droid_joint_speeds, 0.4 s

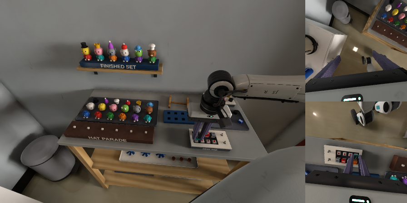R joints 63 85 -74 131 -99 83 80, 316 -346 54, 0 0 -100, 56 83 0, 17. L joints 128 42 -114 76 -64 100 -150, 508 302 311, 0 0 -100, 0 -100 0, 128. Torso joints 322. Base. Head -29 42. Camera 143 -40 517, 65 -36 -67, -48 -88 0

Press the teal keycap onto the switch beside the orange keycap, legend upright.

[-0.05, -0.01, -0.03, -0.03, -0.06, -0.06, -0.01, 1.00, 0.00, 0.00, 0.00, 0.00, 0.00, 0.00, 0.00, 0.00, 0.000, 0.000, 0.000, 0.000, 0.00, 0.00]
